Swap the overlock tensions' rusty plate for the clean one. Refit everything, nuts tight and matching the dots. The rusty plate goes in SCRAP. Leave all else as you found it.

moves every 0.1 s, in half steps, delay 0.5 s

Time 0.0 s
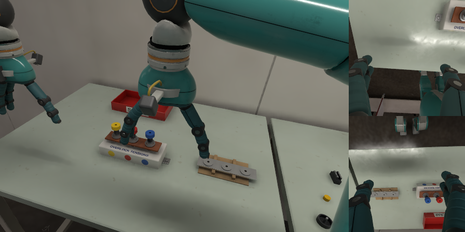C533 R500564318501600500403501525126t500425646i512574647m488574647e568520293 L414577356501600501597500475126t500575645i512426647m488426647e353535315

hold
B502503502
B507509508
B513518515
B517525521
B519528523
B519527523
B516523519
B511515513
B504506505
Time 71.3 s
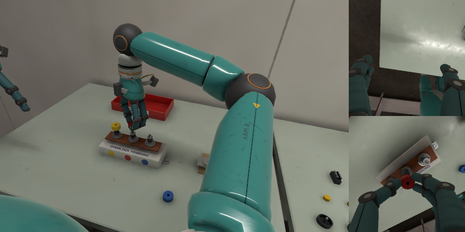C533 R475590370500600500558500418018t500482645i512516645m488518646e540547335 L388577366501600501599500485126t500575645i512426647m488426647e331535318

R481508426497606500500e502470487
R484518437497608500500e499476490
R488534452498610501500e499484493
R491552465498610501500e496494498
R494566481497608500500e495504504
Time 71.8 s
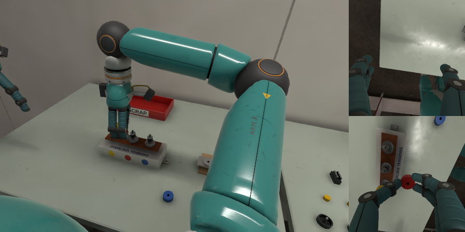C533 R470588352500600501477501403018t500482645i512516645m488518646e541537332 L388577366501600501599500485126t500575645i512426647m488426647e331535318

R498578494499608498500e492512509
R500582500500606500500e494518511
R501578502500598500500e494518511
R500560500500572500500
R500538500500540500500
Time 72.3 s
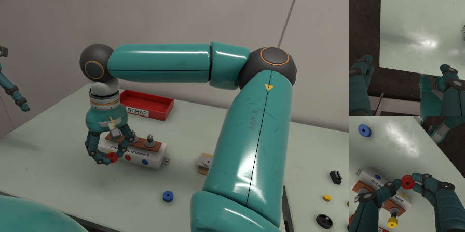C533 R467599340500600500405500469018t500482645i512516645m488518646e541534331 L388577366501600501599500485126t500575645i512426647m488426647e331535318

R500518500501516502500
hold
R500500500500500500500
hold
Rt500510496i500494498
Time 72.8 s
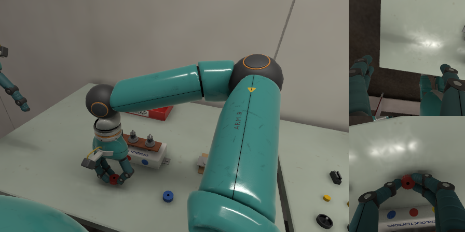C533 R467617340500600500408500539018t500482645i512516645m488518646e538538333 L388577366501600501599500485126t500575645i512426647m488426647e331535318

Rt500504498i500497499m500497499
R500500500500498500500t500499500i500501500m500501500
Rt500498500i500502500m500502500
R500498500t500497500i500503500m500503500
R500494500t500496500i500504500m500504500
R500490500t500495500i500505500m500505500
R500478500500520500500m500503500
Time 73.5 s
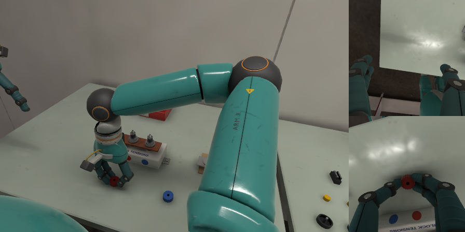C533 R467618340500600500410500543019t500482645i512517646m488518646e538539334 L388577366501600501599500485126t500575645i512426647m488426647e331535318

R500460500500544500500i500503500
R500436500500572500500i500502501m500501501
R500418500498594501500e502438469
R500416506497606500500
R498420515499610498500
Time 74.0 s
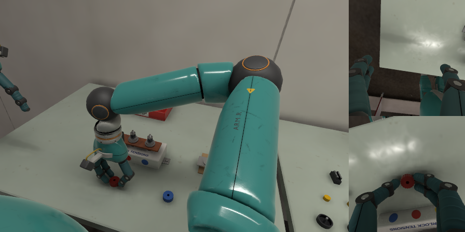C533 R467616340500600500410500544029t500476645i512522646m488523646e539537333 L388577366501600501599500485126t500575645i512426647m488426647e331535318

R492438533500610500500e484456479
R491458553500608500500e475466487
R488480571500608500500e465480499
R486492587500610500500e455492510
R484498594500610500500e449498515
